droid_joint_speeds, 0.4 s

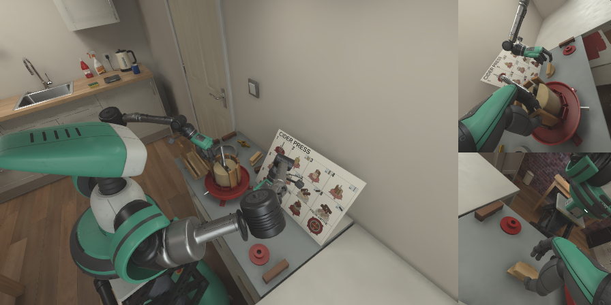R joints 118 39 -129 78 -45 98 38, 465 -253 74, 0 -1 -100, -98 19 0, 44, tips 15 18 124, 24 76 125, 6 76 125, -10 40 66, -21 38 59. L joints 123 59 -109 120 110 -44 -16, 450 76 177, 7 -8 -99, -34 93 -10, 6, tips 15 -35 124, 24 -56 125, 6 -56 125, -10 -43 56, -22 -42 51. Torso joints 220. Base. Camera 59 -579 831, 48 60 -64, 72 -69 -11

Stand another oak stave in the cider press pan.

[0.00, 0.00, 0.00, 0.00, 0.00, 0.00, 0.00, 0.55, 0.000, 0.000, 0.000, 0.000, 0.000, 0.000, 0.000, 0.000, 0.000, 0.000, 0.000, 0.000, 0.000, 0.000, 0.000, 0.03, -0.19, -0.05, -0.16, 0.09, -0.08, 0.00, 1.00, 0.000, 0.000, 0.000, 0.000, 0.000, 0.000, 0.000, 0.000, 0.000, 0.000, 0.000, 0.000, 0.000, 0.000, 0.000, -0.001, 0.000, 0.000, 0.000]
